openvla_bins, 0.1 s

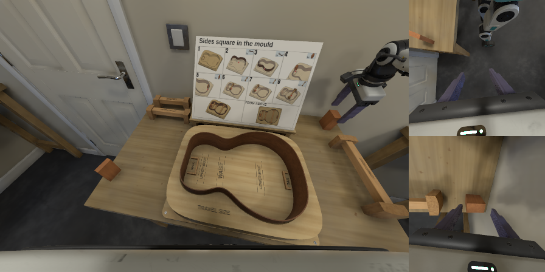R 587 -106 595, 21 47 86, 17 -88 44, 86. L -475 228 273, 17 62 77, 9 77 -64, 74. Base. Head 0 50. Camera 481, 0 -64 -77

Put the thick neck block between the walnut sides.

129 131 133 128 128 128 171 128 128 128 128 128 128 148 128 128 128 128 128
